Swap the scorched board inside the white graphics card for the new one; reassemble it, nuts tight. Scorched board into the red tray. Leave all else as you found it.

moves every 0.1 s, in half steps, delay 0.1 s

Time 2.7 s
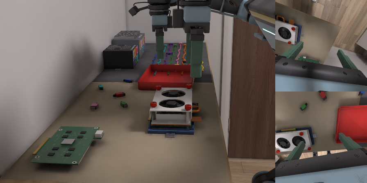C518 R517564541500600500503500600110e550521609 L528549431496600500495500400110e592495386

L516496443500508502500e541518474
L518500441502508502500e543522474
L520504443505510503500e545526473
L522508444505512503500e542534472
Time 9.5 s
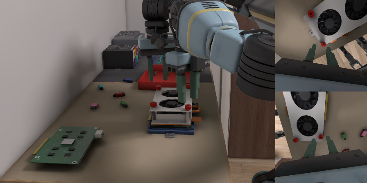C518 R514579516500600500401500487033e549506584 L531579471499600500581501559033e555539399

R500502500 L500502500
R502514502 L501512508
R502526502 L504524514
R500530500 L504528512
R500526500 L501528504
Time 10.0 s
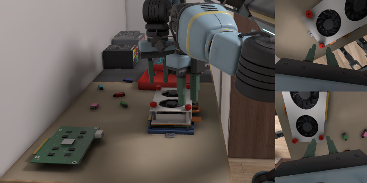C518 R514582517500600500401500487033e548508584 L531582473499600500581501559033e554541400

R500518500 L500520500
R500510500 L500510500
hold
hold
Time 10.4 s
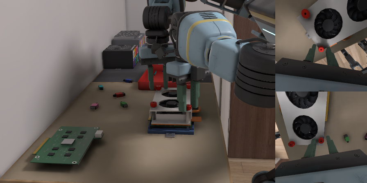C518 R514586517500600500401500487033e547509584 L531586473499600500581501559033e554543400

R500500500500500500476 L500500500500500500477
hold
hold
hold
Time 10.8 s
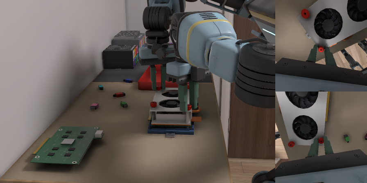C518 R514586517500600500401500487016e547509584 L531586473499600500581501559017e554543400

hold
hold
R500500500500454500500 L500500500500454500500
R500500500500408500500e495514507 L500500500500406500500e502496498
R500500500500390500500 L500500500500390500500
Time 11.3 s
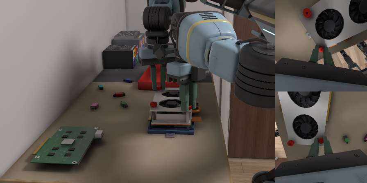C518 R514586517500600500407500464016e547511584 L531586473499600500565500576016e554543399

R500500500500390500500 L500500500500390500500
R500500500500390500500 L500500500500390500500e502494498
R500500500500390500500 L498500500500390500500
R500500500502390500500 L498500500500390500500
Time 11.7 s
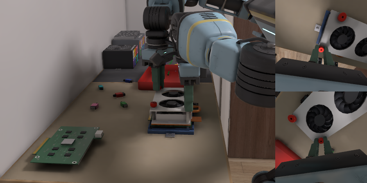C518 R514586517500600500464500407016e545516586 L531586474499600501487499599016e555542399

R500500500502390500500 L498500498500388500500
R500500500500392498500e496514501 L500500498500390500500
R500500500502390498500 L500500498500390500500e502494498
R500500500502390500500 L500500498500390500500
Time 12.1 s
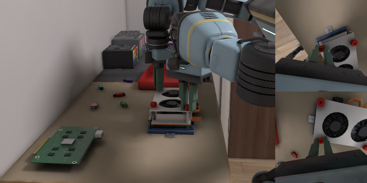C518 R514586517501600500545500411016e544519587 L531586474499600501417498556016e555542399

R500500500500390500500 L500500498500390500500
R500500500500390500500 L500500498500390500500
R500500500500390500500 L500500498500390500500e500494500
R500500500500388500500e499510504 L500500498498388500500
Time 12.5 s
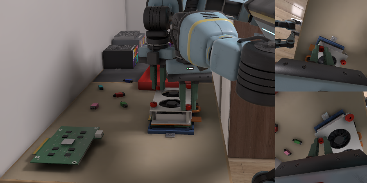C518 R514586516500600500597500474016e544523588 L531586474498600501403498476016e555541399

R500500500500390500500 L500500498498390500500
R500500500502390500500 L502500498500390500500
R500500500502390500500 L502500498500390500500
R500500500500392500500e498506502 L502500498500392498500e500494500
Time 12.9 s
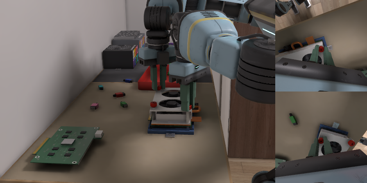C518 R514586516499600500584500555016e543526588 L531586474497600500453499412016e554541399

R500500500500390500500 L502500498500390498500
R500500500502390500500 L502500498500390500500
R500500500502390500500 L502500498500390500500
R500500500502388500500 L502500500500388498500e498494502
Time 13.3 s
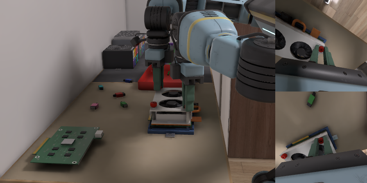C518 R514586516499600500516500599016e543528589 L531586473498600500533500406016e554541399

R500500500502390500500 L502500500500390498500
R500500500502390500500e500504502 L502500500500392500500
R500500500502398500500 L502500500500398500500
R500500500502436500500 L502500500500436498500
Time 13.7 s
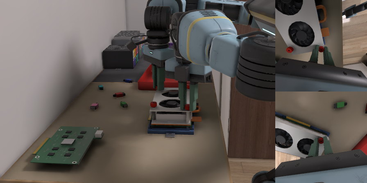C518 R514586516499600499438500578016e543529589 L531586473499600500592501461016e555540399

L500500500500478498500
R500500500500496500500
hold
L500500500500500500500
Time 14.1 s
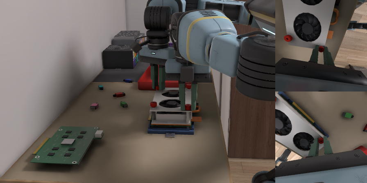C518 R514586516500600499424500565016e543530589 L531586473499600500598501479016e554540399

hold
R500500500500500500510 L500500500500500500510
hold
hold
hold
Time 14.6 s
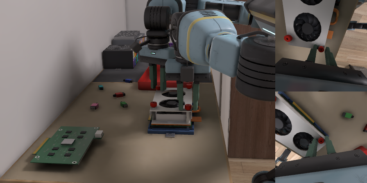C518 R514586516500600499424500565026e543530589 L531586473499600500598501479026e554540399

R500500500500508500500 L500500500500508500500
R500500500500546500500 L500500500500546500500
R500500500500588500500 L500500500500586500500
R500500500500608500500e502486498 L500500500500606500500e498500502
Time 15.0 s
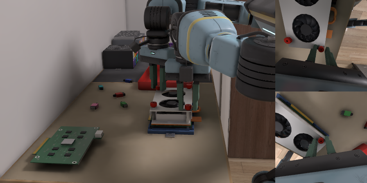C518 R514586517499600499435500576026e543529589 L531586473499600500594501465026e554540399

R500500500500610500500 L500500500500610500500
R500500500500610500500 L500500500500612500500
R500498500498610500500 L500500500500610500500e502496498
R500500500498610500500 L500500500500610500500
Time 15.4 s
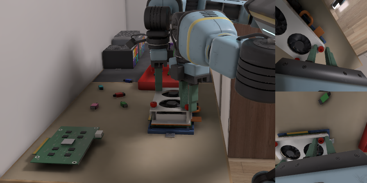C518 R514586516500600500521500598026e543527589 L531586473498600499528500404026e554540399

R500500502500610500500 L500498500500610500500
R500500500500610500500 L500500500500610500500
R500500500500610502500e503484495 L500502500500610500500e502500498
R500500500500610500500 L500500500500610500500
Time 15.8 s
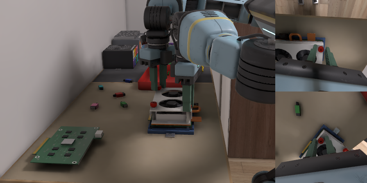C518 R514586517500600500587500549026e543524588 L531586473498600500447499415026e555541399

R500500500498610500500 L500498500500610500500
R500500500500610500500 L500500500500610500500
R500500500500610500500e503484493 L500500500500608500500e502498498
R500500500500610500500 L500500500500610500500
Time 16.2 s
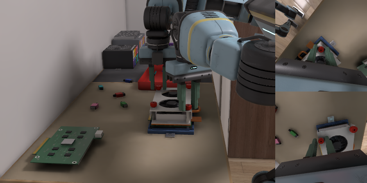C518 R514586517500600501595500469026e544522587 L531586474498600501402498482026e555542399

R500500500500610502500 L500500500500610500500
R500500500500610502500 L500500502500610500500e498500502
R500500500498610500500e506478499 L500500500500610500500
R500500500498610500500 L500500500500612500500
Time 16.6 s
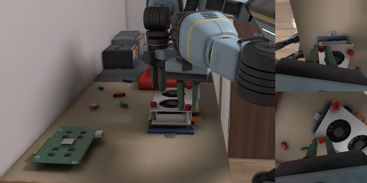C518 R514586517500600500540500409026e545518587 L531586474499600501421498561026e555542399

R500498500500610500500 L500500500502610500500
R500500500500610500500 L500500500502610500500e500500500
R500500500500610500500 L500500498500610500500
R500500500500610500500 L500500500500610500500
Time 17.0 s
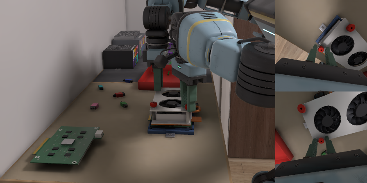C518 R514586517500600500459500409026e546514586 L531586473500600501492499600026e554542399

R500500500500610500500 L500500500500610500500e498500502
R500500500500610500500 L500500500500610500500
R500500500500602500500e509474491 L500500500500604500500
R500500500500562500500 L500502500502564500500
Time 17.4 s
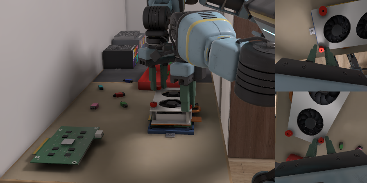C518 R514586517501600500405500469026e547510584 L531586473500600500568500573026e554543400

R500500500500522500500
R500500500 L500500500500502500500
R500498500500500500483 L500500500500500500483
hold
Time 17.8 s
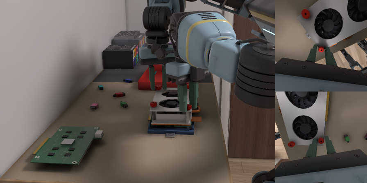C518 R514586517501600500401500487026e547509584 L531586473500600500581500559026e554543400

R500500500
hold
R500500500500492500500 L500500500500492500500
R500500500500454500500 L500500500500454500500
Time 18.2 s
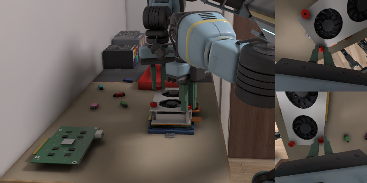C518 R514586517500600500401500487016e547509584 L531586473500600500581500559016e554543400

R500500500500412500500 L500500500498412500500
R500500500500394500500 L500500500498394500500e500492500
R500500500500390500500 L500500500500390500500
R500500500500390500500 L500500500500388500500
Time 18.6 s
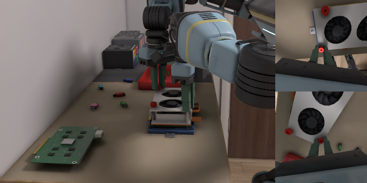C518 R514586517500600500429500429016e546514586 L531586474500600501528499596016e554542399

R500500500500390500500 L500500500498390500500
R500500500500390500500e496514503 L500500500498392500500e502494498
R500500500502390500500 L500500500500390500500
R500500500502390500500 L500500500500388500500
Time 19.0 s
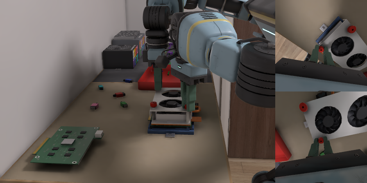C518 R514586516500600500495500400016e545517587 L531586474499600501457499590016e555542399

R500500502502390500500 L500500498500390500500
R500500502500390500500 L500500498500390500500e502494498
R500500502502390500500 L500500498498390500500
R500500502502390500500e498508500 L500500498498390500500
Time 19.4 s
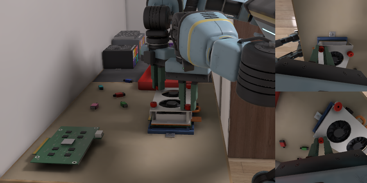C518 R514586516500600500578500437016e544522588 L531586474498600502402498518016e555541399

R500500502502390500500 L500500498500390500500
R500500502502390500500 L500500498500390500500
R500500502502390500500 L500498498500390498500e500494500
R500500502502390500500 L500500498500388498500
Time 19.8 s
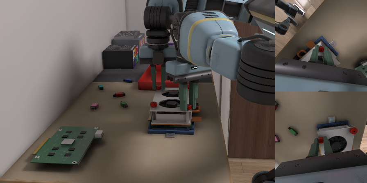C518 R514585516500600500599500515016e543524588 L531586474498600501420499439016e555541399

R500500502502390500500 L500500498500388500500
R500500500502388500500 L502500498498390500500
R500500500502390500500e500506500 L502500498498390498500e497494505
R500500500500390500500 L502500498500390498500
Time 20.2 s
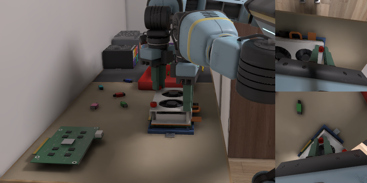C518 R514585516499600500563500578016e543526589 L531586474498600500482500402016e554541399

R500500500502390500500 L502500500500390500500
R500500500502390500500 L502500500500390500500
R500500500502390498500e500506500 L502500500500390500500e500496500
R500500500502390498500 L502500500500390500500
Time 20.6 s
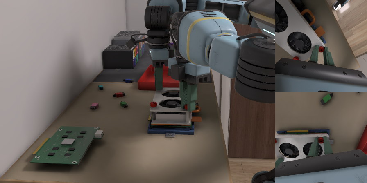C518 R514585516499600499474500597016e543529589 L531586473498600499569501428016e554540399

R500500500500398500500 L502500500500398498500
R500500500500436500500 L500500500500436498500
hold
hold
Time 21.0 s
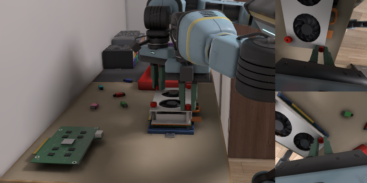C518 R514585516500600499424500566016e543530589 L531586473499600500598501479016e554540399

R500500500500500500500
R500500500500500500510 L500500500500500500510
hold
hold
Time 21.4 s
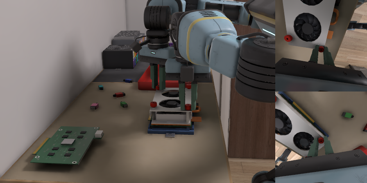C518 R514585517500600499424500565026e543530589 L531586473499600500598501479020e554540399

hold
R500500500500508500500 L500500500500508500500
R500500500500546500500 L500500500500546500500e502492498
R500500500500586500500 L500500500500588500500
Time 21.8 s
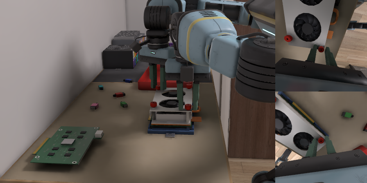C518 R514585517500600499429500571026e543530589 L531586473499600500596501472026e554540399

R500500500500606502500 L500498500500606500500
R500502500500610500500e502484500 L500500500500610500500
R500500500498610500500 L500500500500610500500
R500500500500610500500 L500500500500610500500e500498500
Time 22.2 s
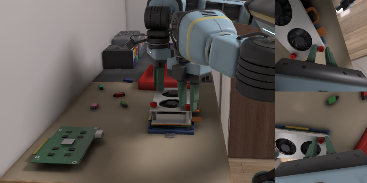C518 R514586517500600500501500600026e543527589 L531586473498600500547500412026e554541399

R500500500500610500500 L500500500500610500500
R500500500500610500500 L500500500500610500500
R500500500500610500500 L500500500500610500500e502498498
R500500500500610502500 L500500500500610500500
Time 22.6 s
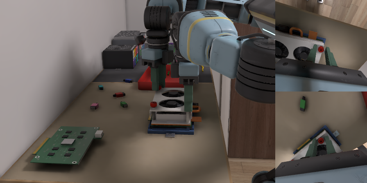C518 R514586517500600500567500574026e543526588 L531585473498600500476499403026e554541399

R500500500500610502500 L500500500500610500500
R500500500498610500500e502488498 L500502500500610500500
R498498500498612500500 L500500500500610500500
R500500502500610500500 L500498500500610500500e500498500
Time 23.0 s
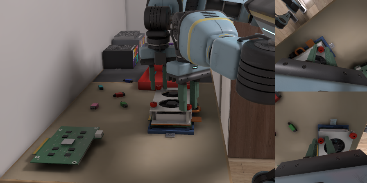C518 R514586516500600500599500489026e544523588 L531586473498600501407498462026e555542399

R500500500500610500500 L500500500500610500500
R500500500500610502500 L500500500502610500500
R500500500500610502500e504480497 L500500500502610500500e500500500
R500500500500610500500 L500500500500610500500
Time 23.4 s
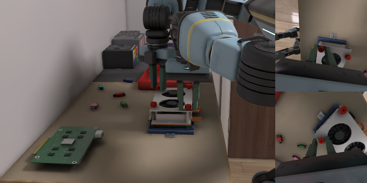C518 R514586517500600501558500419026e544520587 L531586474499600502410498543026e555542399

R500500500498610500500 L500500500500610500500
R500500500498610500500 L500500500500610500500e498500502
R500500500500610500500e505480495 L500500500500610502500
R502500498500608500500 L500500500500610502500
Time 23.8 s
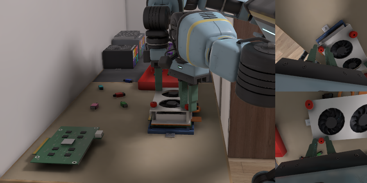C518 R514586517500600500478500402026e545516586 L531585474500600501472499596026e555542399

R500500498500610500500 L500500500500610500500
R500500500500610500500e507476491 L500500500500610500500e498498502
R498500502500610500500 L500500500502610500500
R500498500500602500500 L502500500502602500500
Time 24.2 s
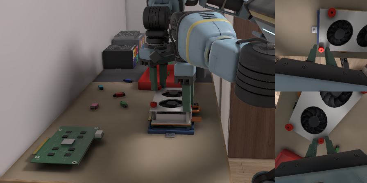C518 R514586516500600500419500442026e546512585 L531586474500600500543500590026e554542400

R500500500500564500500 L500500500500562500500
R500500500 L500500500500522500500
hold
R500500500500500500483 L500500500500500500483
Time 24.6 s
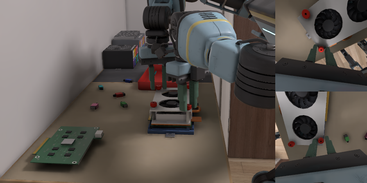C518 R514586517500600500401500487026e547510584 L531585473500600500581500559026e554543400

hold
R500500500
hold
R500500500500492500500 L500500500500492500500
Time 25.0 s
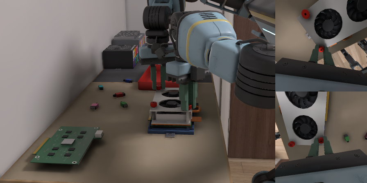C518 R514586517500600500401500487016e547510584 L531585473500600500581500559016e554543400

R500500500500452500500 L500500500500454500500e500494500
R500500500500412500500 L500500500500412500500
R500500500500394500500 L500500500500392500500
R500500500500392500500 L500500500500390500500e500496502
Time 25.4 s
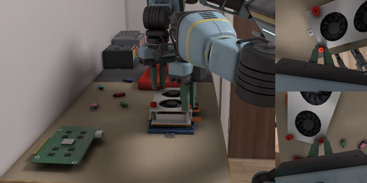C518 R514586517500600499416500445016e546513586 L531585473500600501547500588016e554543399

R500500500500390500500 L500500500500390498500
R500500500502390500500e496514503 L500500500500390498500
R502500500502390500500 L500500500498390500500
R502500500502390500500 L500500500498390500500e500494500
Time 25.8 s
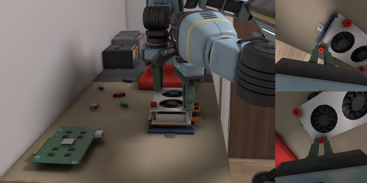C518 R514586516500600500474500403016e545516586 L531585474500600502476498597016e555542399

R502500502500388500500 L500500500500390500500
R500500502502388500500 L500500500500390500500
R500500502502392500500 L500500498500390500500
R500500502502392500500e498510500 L500500498500390500500e502494498
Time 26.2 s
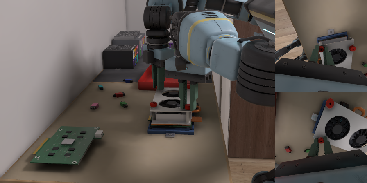C518 R514585516500600500563500423016e544521588 L531585474498600502408498538016e555542399

R500500502502390500500 L500500498500390500500
R500500502502390500500 L500500498500390498500
R500500502502390500500 L500500498500390498500
R500500502502390500500 L500500498498390500500e498494502
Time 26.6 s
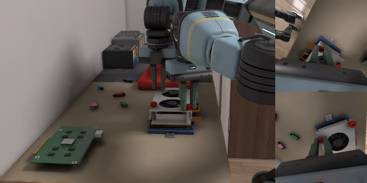C518 R514585516500600500600500495016e543524588 L531585474498600501410499457016e555542399

R500500502502390500500 L500500498498390500500
R498500502502390500500e500504502 L500500498500390500500
R498500500502390500500 L500500498500390500500e500492500
R498500500502390500500 L500500498500390498500
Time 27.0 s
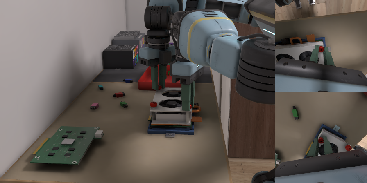C518 R514585516499600500571501571016e543526588 L531585474497600500471499404016e554540399

R498500500502390500500 L500500498500388498500
R500500500502390500500 L500500498498388500500
R500500500502390500500 L500500500498390500500
R500500500502390500500 L500500500500390500500e500494500
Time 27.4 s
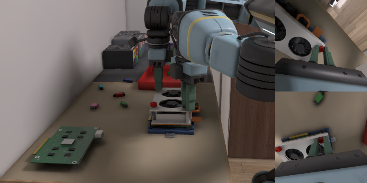C518 R514585516499600500495500600016e543528589 L531585473498600499553500415016e554540399

R500500500502390500500 L502500500500390500500
R500500500500396500500 L502500500500398498500
R500500500500436500500 L500500500500436498500
R500500500502478500500
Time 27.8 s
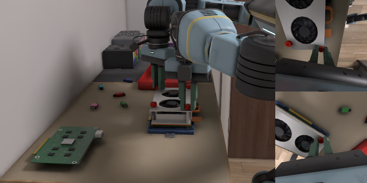C518 R514585517499600499427500568016e543530589 L531585473499600499597501475016e554540399

hold
R500500500500500500500 L500500500500500500500
hold
R500500500500500500510 L500500500500500500510
hold
